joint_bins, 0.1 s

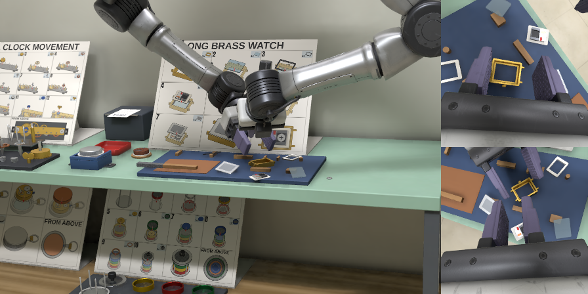R joints 14 44 -103 120 127 68 95, 194 -117 969, 75 33 -57, 40 -92 0, 21. L joints 52 7 -119 73 133 -36 74, 265 -94 912, -56 -59 -59, -73 69 0, 55. Torso joints 613. Base. Camera -1285 -562 1331, 91 33 -25, 33 -94 -5

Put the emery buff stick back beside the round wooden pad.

128 128 128 129 128 128 128 57 132 140 122 145 125 146 136 149 127 128 128 128
